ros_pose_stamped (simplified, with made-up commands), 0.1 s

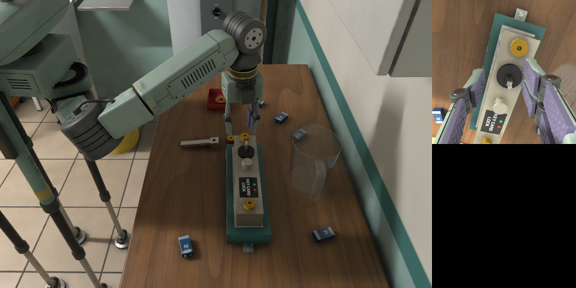R 717 -101 169, 0 0 -100, 94 35 1, 45. Base. Camera 730 -742 702, -9 73 -68, 99 10 -2
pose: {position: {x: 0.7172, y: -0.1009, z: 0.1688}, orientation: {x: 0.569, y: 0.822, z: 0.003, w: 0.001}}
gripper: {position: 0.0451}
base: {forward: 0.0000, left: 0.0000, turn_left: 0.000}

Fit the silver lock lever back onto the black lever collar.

pose: {position: {x: 0.6889, y: -0.0667, z: 0.1457}, orientation: {x: 0.385, y: 0.923, z: 0.001, w: 0.001}}
gripper: {position: 0.0402}
